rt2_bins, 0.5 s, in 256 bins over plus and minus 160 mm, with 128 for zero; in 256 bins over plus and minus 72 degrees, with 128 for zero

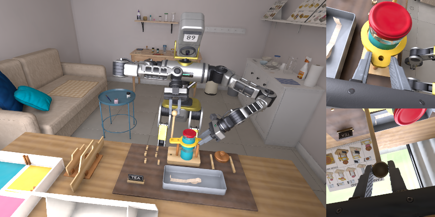R 450 -11 291, 73 9 -68, -9 100 3, 27. L 445 133 147, 6 -70 -72, -100 -8 0, 33. Base. Camera 1206 47 720, -87 -13 -48, -17 98 4

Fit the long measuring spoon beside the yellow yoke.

0 128 128 128 128 128 128 255 128 128 121 122 127 128 255 128 128 128
